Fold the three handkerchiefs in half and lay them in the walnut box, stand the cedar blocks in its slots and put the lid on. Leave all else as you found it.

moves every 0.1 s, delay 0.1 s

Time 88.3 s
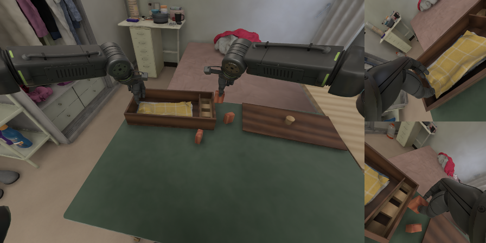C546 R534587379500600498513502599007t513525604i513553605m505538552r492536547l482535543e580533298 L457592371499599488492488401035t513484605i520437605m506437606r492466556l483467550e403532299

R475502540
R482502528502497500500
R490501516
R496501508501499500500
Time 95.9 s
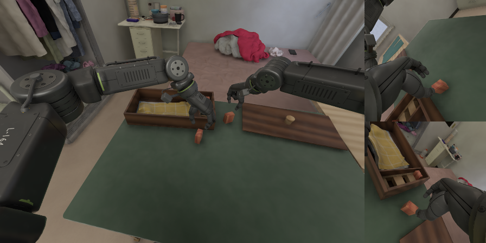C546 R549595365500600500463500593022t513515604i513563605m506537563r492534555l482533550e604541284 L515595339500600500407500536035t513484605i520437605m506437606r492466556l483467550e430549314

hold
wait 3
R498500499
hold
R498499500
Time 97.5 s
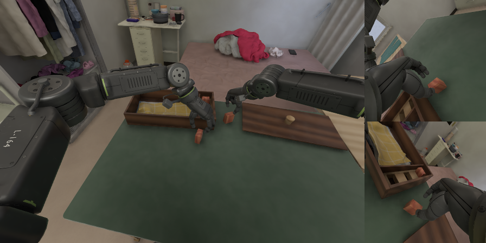C546 R549603365500600499464500593022t513515604i513563605m506537563r492534555l482533550e603544286 L515603339500600500407500537035t513484605i520437605m506437606r492466556l483467550e430553314

R499517499 L499516499
hold
hold
Rt500502500i500497500 Lt500496500i500503500m500503500
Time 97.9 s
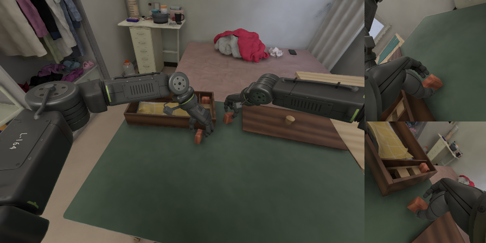C546 R549608365500600500465500594022t513515604i513563605m506537563r492534555l482533550e602545286 L515607339500600500407500537035t513484605i520437605m506437606r492466556l483467550e430556314

R499499499t500504500i500495500 Lt500494500i500506500m500506500
Rt500504500i500495500 L499500499t500494500
Rt500504500i500495500 Lt500495500i500506500m500506500
Rt500503500i500495500 Lt500495500i500506500m500506500
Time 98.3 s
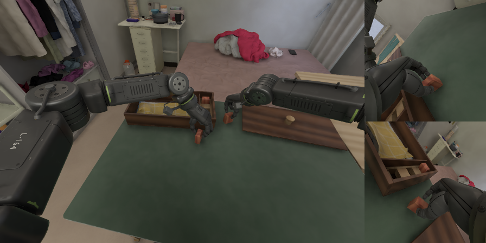C546 R549608365500600500465500594015t513520604i513557605m506537563r492534555l482533550e602545286 L515608339500600500407500537022t513478605i520443606m506444606r492466556l483467550e430556314

Rt500503500i500495500 Lt500496500i500506500m500506500
Rt499503500i500495500 Lt500500499i500506500m500506500
Rt499503500i500495500 Lt500495499i499502499m500502499
Rt500499500 Lt501488496i499503498m499503497r500500498l500500498
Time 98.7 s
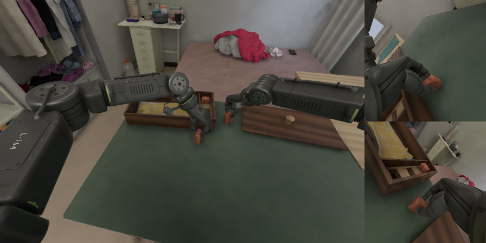C546 R549608366500600500465500594010t512522604i513553606m506537563r492534555l482533550e602545286 L515608339500600500407500537017t513478605i520448606m506448606r492466556l483467550e430556314

Rt501505499i501494498m500500499 Lt502481495i499505498m499505497
Rt501511497i502489496m500500497r500500498l500500498 Lt502483495i499507498m499507497r500500497
Rt501516496i502487495l501500498 Lt501485496l500500498
Rm500500497r500500497 Lt501486496i499509497r500500498
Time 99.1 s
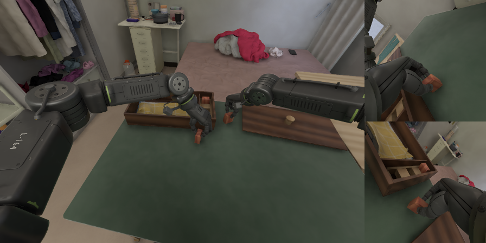C546 R549608365500600500465500594008t513522604i513550605m506537560r492534554l482533549e602545286 L515608339500600500407500537015t513475604i520447606m505447605r492466553l482467548e430556314

Rt501516496i502486495m500500497l501500498 Lr500500498l501500498
Rt502515496r500500498
Rm500500497r500500498l500500498 Li499507498r500500498l500499498
hold
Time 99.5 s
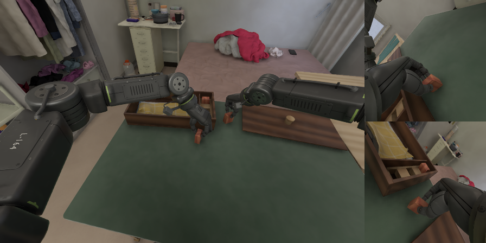C546 R549608365500600500465500594008t513523604i513551605m506537557r492534551l483533547e602545286 L515608339500600500407500537015t513475604i520447605m505447605r492467551l483467545e430556314

Rm500500497r500500498l500500498 Lm500507497r500500498l500500498
hold
Rm500500498r500500498l500501498 L500498499r500499498l500499499
L500493499
L500486499
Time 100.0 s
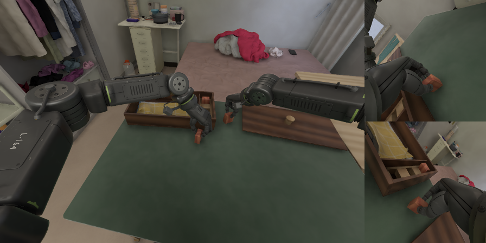C546 R549608365500600500465500594008t513523604i513551605m506537554r492534549l482534544e602545286 L515607339500600500407500537016t513475604i520447605m505447605r492466548l482466543e430555314

Rm500501499r499501499l500501499 L500471499
R500498499 L499457499500499500500r499499499l500499499e500480500
R500494499 L497446502500496500500e497471498
R500486499 L494444505500492500500
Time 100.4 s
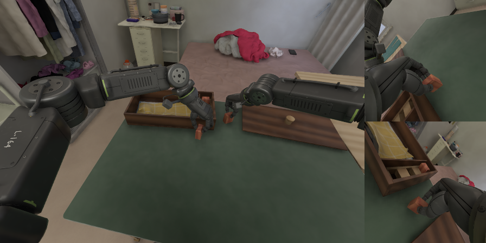C546 R549607365500600500465500594009t513523604i513551605m506538553r491534548l482535543e602545286 L515597340500600500407500536016t513475604i520447605m505447605r492465547l482465543e430550314

R499473499r500501499 L490457510500486500500
R498459499 L486473514500481500500
R494448501500503500500 L483488518500477500500
R488444504500506500500e489475504 L482495519500476499500
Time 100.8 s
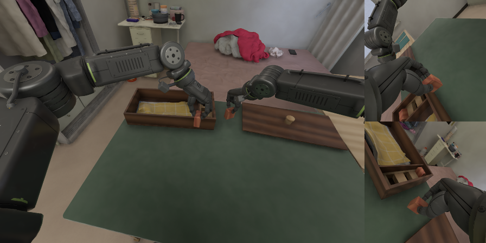C546 R548597366500600500466500594009t513523604i513551605m506538553r492535547l482535543e603541285 L511586344499600500402500520016t513475604i520447605m505447605r491465547l482464542e426543313

R477457509500512500500e478475512 L481498520500475499500
R467474514500518500500 L481499520500475500500
R460490518500522500500 L481500520500475500500
R457498520501523500500 L481500520501475500500e487488493
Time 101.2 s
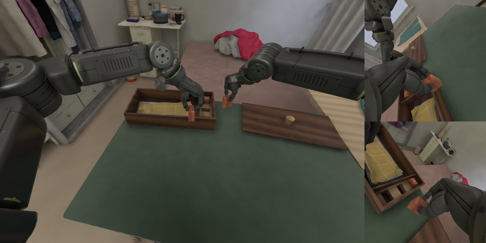C546 R541587370500600499480501598009t513523604i513551605m506538553r492535547l482535543e595535290 L506586350500600499400500494016t513475604i520447605m505447605r491465547l482464542e421542311

R458501519501522500500 L482499520501475500500
R462502517501521500500 L482499519501475500500
R470501513501516500500 L482499519500474500500
R479501509501512500500 L482499520500474500500
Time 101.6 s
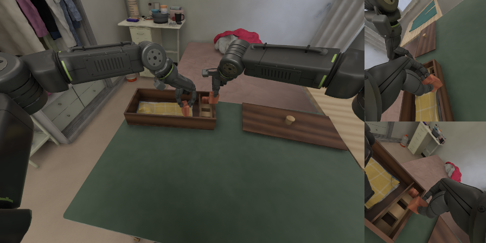C546 R529587375500600500503500600009t513523604i513551605m506538553r492535547l482535543e581533297 L501586356500600500405500467016t513475604i520447605m505447605r491465547l482464542e417538308

R487500505 L482499520500474500500
L483499520501475500500
L483499519501475500500
L483499519501475500500e501487497
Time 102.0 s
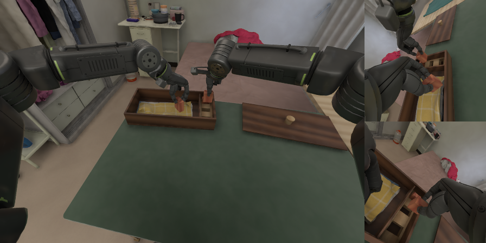C546 R526588377500600500508500600009t513523604i513551605m506538553r492535547l482535543e577534299 L495586363500600500418500443016t513475604i520447605m505447605r491465547l482464542e415535307

L483499519501475500500
L483499519500475501500
L484499519500476501500
L485499517500478500500
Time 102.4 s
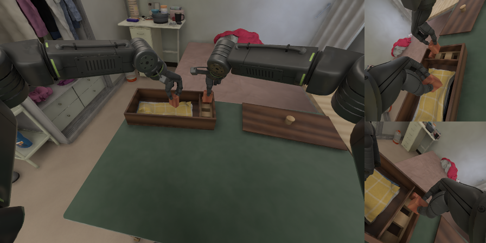C546 R525588377500600500508500600009t513523604i513551605m506538553r492535547l482535543e577534299 L490586369500600499435500424016t513475604i520447605m505447605r491465547l482464542e416531306

L488499513501483500500
L491499509501488500500
hold
L498499502500496500500
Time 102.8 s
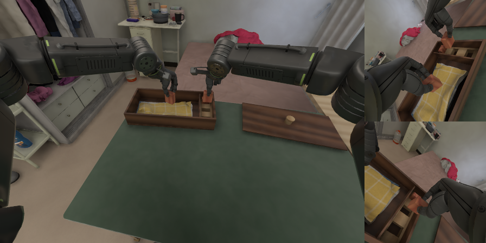C546 R526588377500600500508500600009t513523604i513551605m506538553r492535547l482535543e577534299 L487586373500600500448500415016t513475604i520447605m505447605r491465547l482464542e416530306

hold
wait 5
R501499499
Lt500485495i498508497r500499500
hold
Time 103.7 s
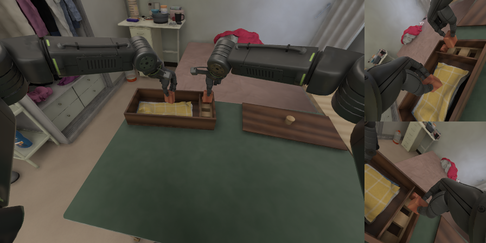C546 R526588377500600500508500600009t513523604i513551605m506538553r492535547l482535543e577534299 L487586373500600500450500414016t513475604i520447605m505447605r491465547l482464542e417530306

hold
R501504499
R501510499499501500500
R501519500
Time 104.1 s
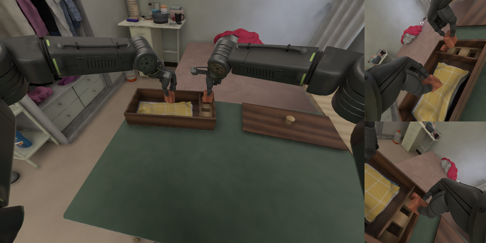C546 R526588377500600500508500600009t513523604i513551605m506538553r492535547l482535543e577534299 L487586373500600500450500414015t512475604i519447605m505447605r491464547l482464542e417530306

R501525501e495512505
R500526501e495511504
R500522500
R500518499
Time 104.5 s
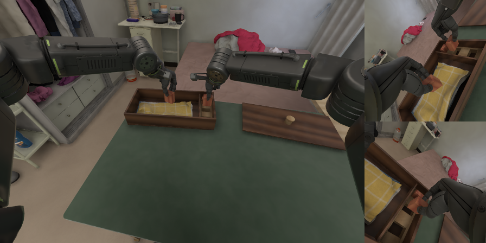C546 R526595377500600499509501600009t513523604i513551605m506538553r492535547l482535543e576537300 L487586373500600500450500414015t512475604i519447605m505447605r491464547l482464542e417530306

R500516499
R500516499
R500516499 Lt502485495
R501516499
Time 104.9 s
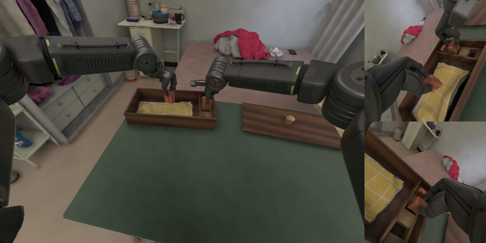C546 R526600378500600499509501600009t513523604i513551605m506538553r492535547l482535543e576540301 L487586373500600500449500414015t512475604i519447605m505447605r491464547l482464542e417530306

R501515498
R500511498
hold
R500502499
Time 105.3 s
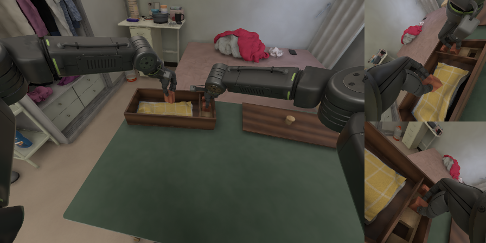C546 R526605377500600499509501600009t513523604i513551605m506538553r492535547l482535543e576542301 L487586373500600500450500414015t512475604i519447605m505447605r491464547l482464542e417530306

hold
hold
Rt502512497i502490497r500501500
Rt500504499i500497499r500501500
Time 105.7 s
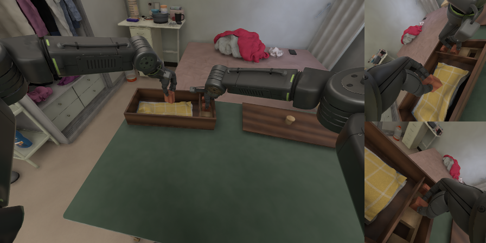C546 R526605377500600499509501600009t513523604i513551605m506538553r492535547l482535543e576542301 L487586373500600500450500414015t512475604i519447605m505447605r491464547l482464542e417530306

Rt500499500i500501500r500499500
Rt500498500r500499500
Rt500498500i500501500
Rt500498500i500502500
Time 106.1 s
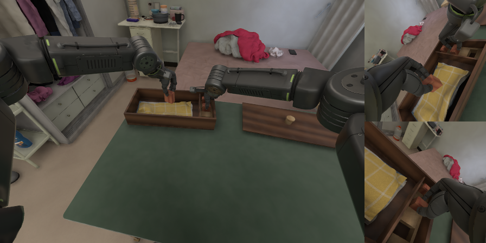C546 R526605378500600499509501600012t513521604i513553606m506538553r492535547l482535543e576542301 L487586373500600500450500414015t512475604i519447605m505447605r491464547l482464542e417530306

Rt500498500
Ri500503500m500500501r500500501l500500501
Rt500501500i500503500m500501503l501498502
Rt500502500m500500505r500499505l500499504
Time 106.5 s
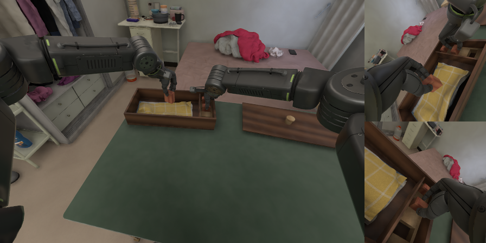C546 R526605378500600499509501600015t513519604i513556606m506538554r492535548l482534544e576542301 L487586373500600500450500414015t512475604i519447605m505447605r491464547l482464542e417530306

Rm499500505r500499504l500499503
hold
R500498499r500500502l500500501
Rm500500502l500500501
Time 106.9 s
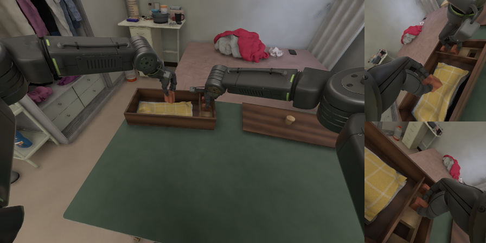C546 R526605378500600499509501600014t513521604i513557606m505538559r492534552l482533547e576542301 L487586373500600500450500414015t512475604i519447605m505447605r491464547l482464542e417530306

Rr500500502l500500501
Rr500500502l500500501
Rm500500501l501500501
Rr500500502l501500501
Rm500499501r500500501l500500501
Rl500500501
R500493499 L505499497500498500500
R501485499m500500501 L510500496500497500500
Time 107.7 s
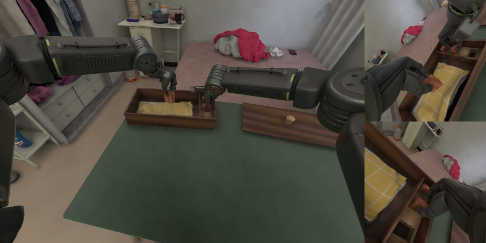C546 R526605378500600499509501600013t513521604i513557606m505537561r492534555l482533549e576542301 L487586373500600500450500414015t512475604i519447605m505447605r491464547l482464542e417530306

R505470498 L519500494500494500500
R512460496t500498500i500502500m500500501e510480493 L527500492500491500500e524490506
R530462493500501500500t500492500i500508500e522479487 L536501490501488500500
R549472489500502500500t500490500i500510500 L542501488501486501500
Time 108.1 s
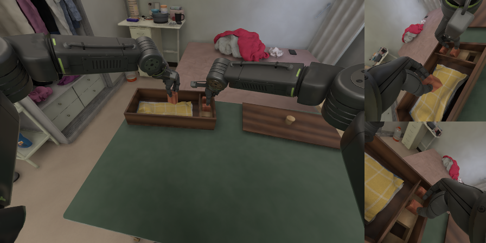C546 R528597377500600499509501600015t513520604i513558606m505537562r492534555l482533550e579537299 L492586372500600499455500411015t512475604i519447605m505447605r491464547l482464542e423527307

R565485486 L548502487501484501500
R572493485500503500500 L552502486500483500500
R575497484e549501469 L552502486500483500500e554494507
R575498484500503500500e545502468 L550502486500483500500e554496504
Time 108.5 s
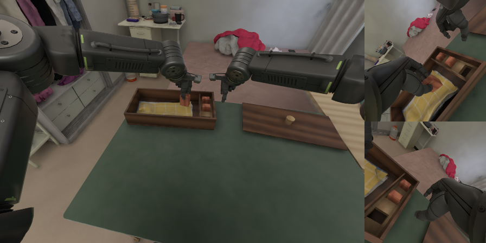C546 R546592374499600500512500599028t513511604i513567606m505537563r492534555l482533550e594535291 L506587368500600500471500404015t512475604i519447605m505447605r491464547l482464542e436525310

R575499484e542503466 L544501488501485500500e552498503
R574500484500503500500 L539501489501487500500e545501501
R570500485 L530501491501490500500t503485496i500507498e536502500
R564499486500502499500 L522501493500492499500
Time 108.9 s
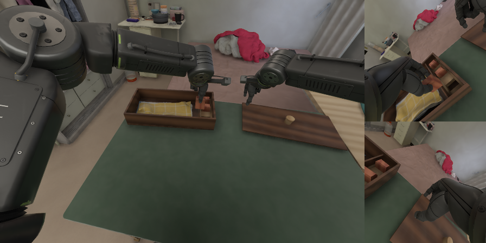C546 R569592369499600500514500599028t513511604i513567606m505537563r492534555l482533550e606536280 L520588365500600500486500401015t512475604i519447605m505447605r491464547l482464542e451524310

R550499489 L513500495
R535499492500501499500
R520499495
R510499497
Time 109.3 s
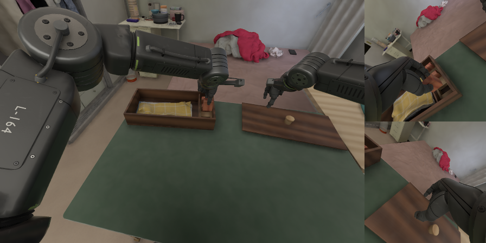C546 R584592366499600500515500599028t513511604i513567606m505537563r492534555l482533550e612538274 L524588364500600500492500400015t513475605i520447605m505447605r491464547l482464542e454524310

hold
hold
hold
hold
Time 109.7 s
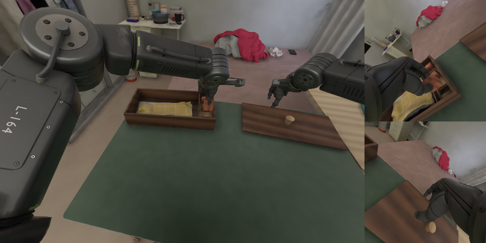C546 R586592366500600500516500599028t513511604i513567606m505537563r492534555l482533550e613538273 L524588363500600500492500400015t513475605i520447605m505447605r491464547l482464542e454524310

hold
hold
R498499499
R497499499
L498499499
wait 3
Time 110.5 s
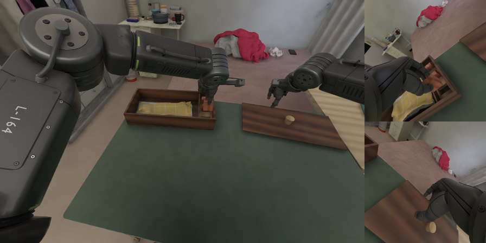C546 R586592366500600500516500599028t513511604i513567606m505537563r492534555l482533550e612538274 L524588363500600500492500400015t513475605i520447605m505447605r491464547l482464542e454524310

L499506499t501485495
L498513499500501500500
L498522499499502500500
L497528499499503500500
L497527499e498522508
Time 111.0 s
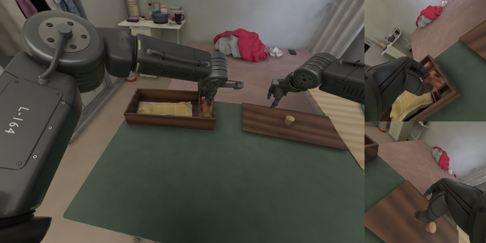C546 R586592366500600500516500599028t513511604i513567606m505537563r492534555l482533550e612538274 L524592364500600499491499400015t513475604i520447605m505447605r491464547l482464542e454527311

L498524499e498522507
L499520499
L499519499
L499518499
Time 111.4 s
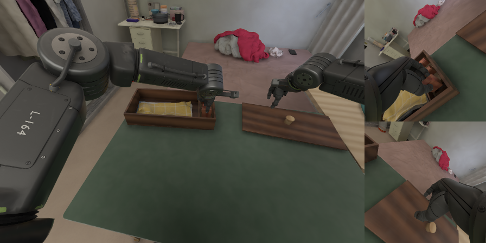C546 R586592366500600500516500599028t513511604i513567606m505537563r492534555l482533550e612538273 L524600364500600499489499401015t513475604i520447605m505447605r491464547l482464542e453532313

L499518498
L498513499
hold
L499503499
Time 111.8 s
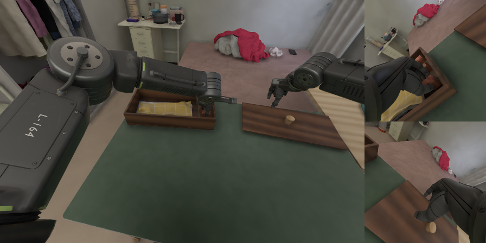C546 R586592366500600500516500599028t513511604i513567606m505537563r492534555l482533550e612538273 L524605363500600499489499401015t513475604i520447605m505447605r491464547l482464542e454535314

hold
hold
L499499499
Lt500489497i499506499m500505498
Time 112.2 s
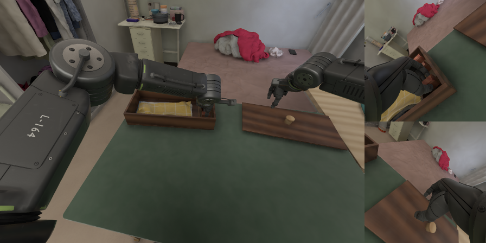C546 R586592366500600500516500599028t513511604i513567606m505537563r492534555l482533550e612538273 L524605363500600499489499401015t513475604i520447605m505447605r491464547l482464542e454535314

Lt500496499i500502499m500502499
L499498500t500501500i500499500m500499500
L499498501t500501500m500499500
Lt500502500i500498500m500498500
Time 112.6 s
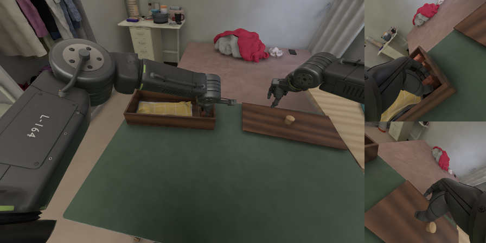C546 R586592366500600500516500599028t513511604i513567606m505537563r492534555l482533550e612538273 L524605364500600499489499401019t513477605i520446605m505446606r491464547l482464542e454535314

Lt500502500i500497500m500498500
Lm500498500
Lm500498500r500500501l500501502
Lr500501503l500501503
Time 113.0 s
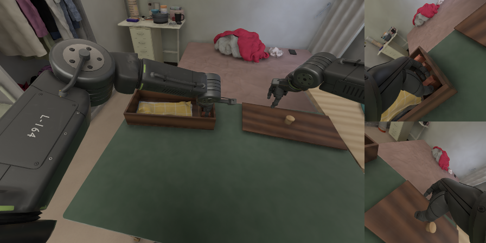C546 R586592366500600500516500599028t513511604i513567606m505537563r492534555l482533550e612538273 L524605364500600499489499401023t512479605i520443605m505443606r492464547l482465543e454535314

Ll501502505
Lr500502505l500501502
R500499499 L499498499r500500503l501502503
R504500498500501500500 L499492499r500500503
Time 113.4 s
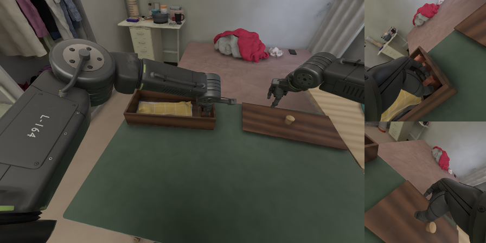C546 R586592366500600500516500599028t513511604i513567606m505537563r492534555l482533550e612538273 L524605364500600499489499401024t512479605i521443605m505443606r492466552l482467547e454535314

R510501497 L498484498r500500502l501501502
R521503495 L496469493500502500500i499500500
R531505493500501500500 L492459484500505500500r500500502l500500501e484475494
R540506491 L485463466500510500500e469471492
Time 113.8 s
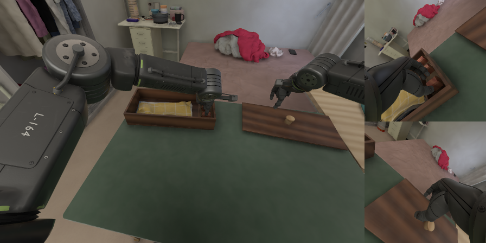C546 R591593365499600500517500599028t513511604i513567606m505537563r492534555l482533550e614539271 L523598362500600499487499401024t512479605i520443605m505443606r492466554l482468549e451531313

R544507490500501500500 L477474449500516500500r500500501e457472490
R545507490500502499500 L471487435500520500500l500499501e449477489
R543507490 L468495429500522500500e447482487
R535506492 L468498429500522500500e450487486
